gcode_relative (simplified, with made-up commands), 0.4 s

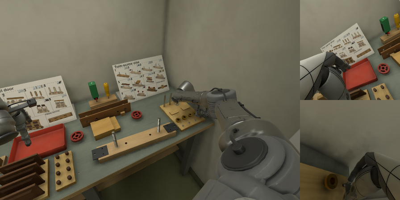R 442 -750 837, -31 16 -94, -62 -78 8, 0, tips 18 39 122, 19 62 124, 7 47 75, -11 44 66. L 671 71 1105, 0 0 -100, -100 0 0, 104, tips 9 10 133, 25 -112 135, 7 -113 135, -11 -113 131. Base. Head -39 38. Camera 124 -57 1521, 61 -49 -62, -63 -78 0

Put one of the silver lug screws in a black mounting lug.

T1 G91 G1 X0.5 Y0.7 Z53.4 A0.0 B0.0 C0.0 S0.1
